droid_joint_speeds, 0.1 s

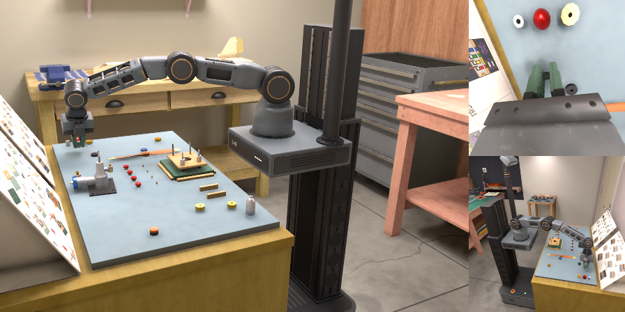R joints 17 73 38 -21 65 -98, 669 -250 56, 0 -34 -94, -100 1 0, 13. Torso joints 532. Base. Camera 852 1285 550, -42 -84 -34, -90 44 2

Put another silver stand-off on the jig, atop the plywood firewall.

[-0.12, -0.81, 1.11, -0.06, -0.18, 0.38, 1.00, -0.001, 0.000, 0.000, 0.00]
